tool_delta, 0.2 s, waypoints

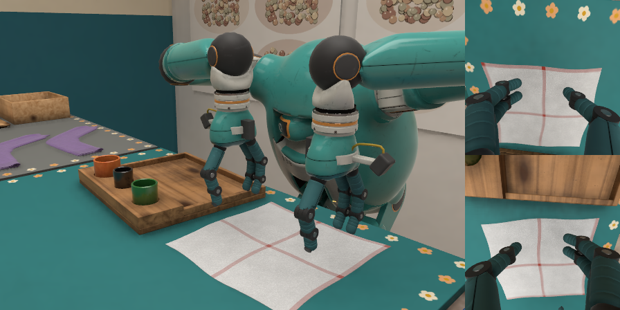R 4 272 697, 3 100 1, 73 -2 68, 66, tips 0 -42 145, 12 40 146, -12 41 147. L 138 276 548, 2 100 1, -74 2 -68, 65, tips 0 42 145, 12 -41 147, -12 -41 147. Base. Camera 341, 0 28 96, 100 0 0

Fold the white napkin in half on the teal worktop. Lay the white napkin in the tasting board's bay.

R504496532500500498499t500500500i500500500m500500500 L497499531500500497501t500500500i500500500m500500500 B500500500
